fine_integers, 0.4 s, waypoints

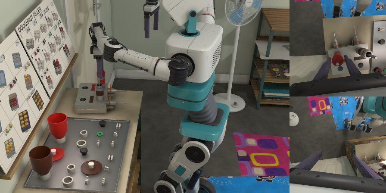R 382 -335 298, 0 0 -100, 0 100 0, 128. L 551 -13 148, -1 0 -100, -38 93 1, 56. Base. Camera -351 1618 1128, 31 -79 -52, -93 -37 1
38160,-33541,29787,5,31407,1,12800,55149,-1319,14804,6002,-30694,-77,5573,0,0,0

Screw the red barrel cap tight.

38152,-33569,29747,5,31414,1,12800,55094,-1374,14752,15391,-27266,-93,5573,0,-4,1
